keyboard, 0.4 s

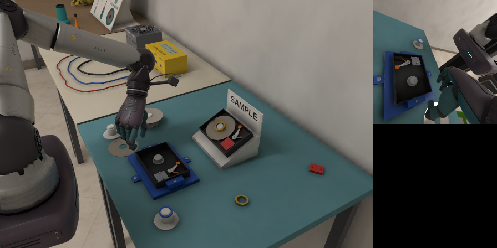R -143 604 758, 0 100 -2, -24 -2 -97, 31, tips 16 14 111, 16 77 109, 6 44 75, -10 41 66, -22 39 59. Base. Camera 668, 0 58 82, 100 1 0

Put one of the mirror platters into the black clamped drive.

> a42 f24 w17 i1 x2 thumb 0 2 0 index 0 -1 0 ring -1 0 0
